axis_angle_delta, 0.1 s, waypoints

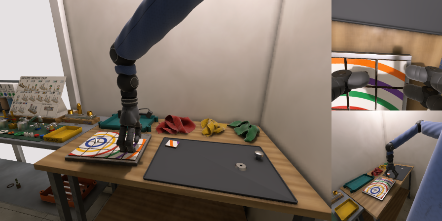R 617 -140 63, 1 0 -100, -90 -43 -1, 50, tips 0 -37 161, 15 36 162, -15 36 162. Base. Camera 225 -571 390, 79 54 -29, 56 -83 -1

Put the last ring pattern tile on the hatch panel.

position: 8.4 -3.4 1.1; rotation: -0.07 0.03 -1.00 6.0; gripper: 4.9; thumb: 0.0 0.1 -0.1; index: 0.0 0.0 0.0; middle: 0.0 0.0 0.0
base: 0.0 0.1 0.0
